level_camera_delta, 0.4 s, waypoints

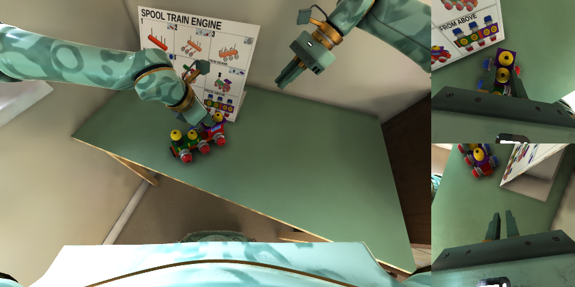R 203 287 392, -50 86 -10, -19 0 98, 13. L -23 343 291, 42 87 27, 52 1 -85, 29. Base. Camera 447, 0 86 51, 100 0 0

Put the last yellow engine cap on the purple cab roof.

R500500499 L500503500500500500513 B500500500
